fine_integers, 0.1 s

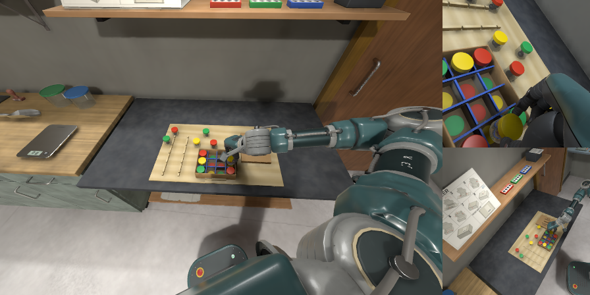R 438 -197 90, 0 0 -100, 99 13 0, 17, tips 15 24 125, 15 69 126, 7 43 69, -10 41 61, -21 40 56. Base. Head -21 52. Camera 122 -32 609, 57 -22 -79, -36 -93 0
43835,-19692,9009,-20706,-23609,10,1742,1483,2388,12470,1489,6934,12596,661,4327,6859,-969,4107,6116,-2091,4020,5554,0,0,0,-3669,9063

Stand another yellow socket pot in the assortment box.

43877,-19676,6956,-20545,-23804,-9,279,1569,2939,12383,1614,6295,12497,653,4325,6913,-982,4078,6159,-2052,3969,5596,-14,-16,-1,-3667,9063
